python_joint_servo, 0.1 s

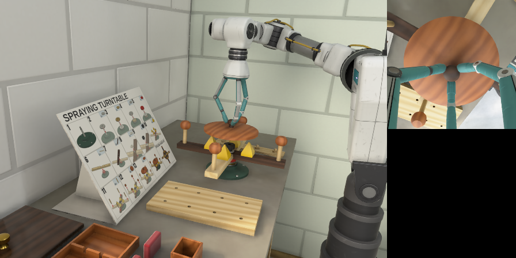R joints 111 36 -94 112 -76 90 76, 424 -51 981, 0 0 -100, -100 1 0, 22, tips 0 -17 198, 15 8 198, -16 9 199. Torso joints 287. Base. Camera 178 943 1270, 34 -89 -30, -93 -37 5
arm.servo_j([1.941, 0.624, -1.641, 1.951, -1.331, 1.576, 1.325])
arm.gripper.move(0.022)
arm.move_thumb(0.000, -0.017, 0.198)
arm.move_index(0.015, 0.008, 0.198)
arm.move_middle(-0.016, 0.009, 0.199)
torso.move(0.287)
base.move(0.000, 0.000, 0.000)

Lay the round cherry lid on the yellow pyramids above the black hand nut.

arm.servo_j([1.933, 0.623, -1.647, 1.955, -1.341, 1.568, 1.329])
arm.gripper.move(0.007)
arm.move_thumb(0.000, -0.004, 0.194)
arm.move_index(-0.002, -0.002, 0.191)
arm.move_middle(0.004, -0.001, 0.191)
